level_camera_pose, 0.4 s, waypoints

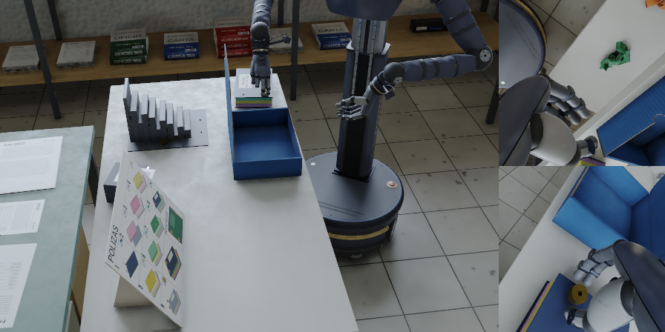R 40 1177 1954, -1 100 1, 3 1 -100, 34, tips 15 22 124, 24 71 125, 6 72 125, -10 40 60, -22 40 54. L 300 1130 1736, -97 21 9, -21 -98 2, 24, tips 15 -28 124, 21 -66 125, 4 -66 125, -12 -67 122, -28 -69 109. Base. Camera 2046, -1 62 78, 100 2 0
R510794739499600501503501400034t500500500i500500500m500500500r500500500l500500500 L575782684403521509479402502024t500500500i500500500m500500500r500500500l500500500 B500500500

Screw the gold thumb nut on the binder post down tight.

R510794738499600500579501438033i500499500m500499500r500500505l501499505 L575783684403521509479402502024
